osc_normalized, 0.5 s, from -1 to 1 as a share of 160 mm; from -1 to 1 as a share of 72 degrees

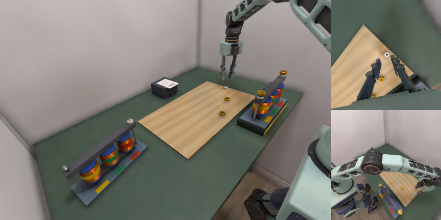R 532 -420 895, 0 1 -100, -52 -85 -1, 36. Base. Camera 130 384 1276, 64 -52 -57, -68 -73 -9

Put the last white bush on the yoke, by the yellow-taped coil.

[0.000, -0.030, -0.119, 0.000, 0.000, 0.000, 0.48, 0.000, 0.000, 0.000]
